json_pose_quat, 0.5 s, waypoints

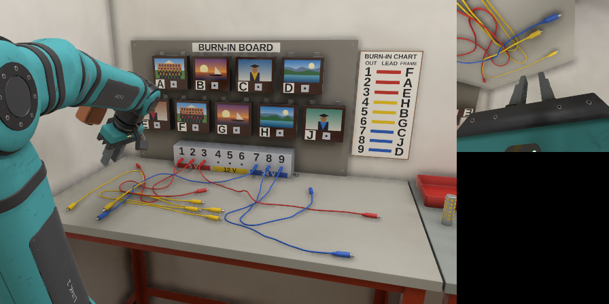R 441 256 943, 6 56 -82, -99 11 0, 24. Camera -325 -465 1277, 86 41 -30, 43 -90 -1
{"arm": {"position": [0.441, 0.256, 0.943], "rotation": [0.221, -0.635, 0.713, 0.198], "gripper": 0.024}}

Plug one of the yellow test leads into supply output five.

{"arm": {"position": [0.429, 0.258, 0.921], "rotation": [0.153, -0.827, 0.462, 0.282]}}
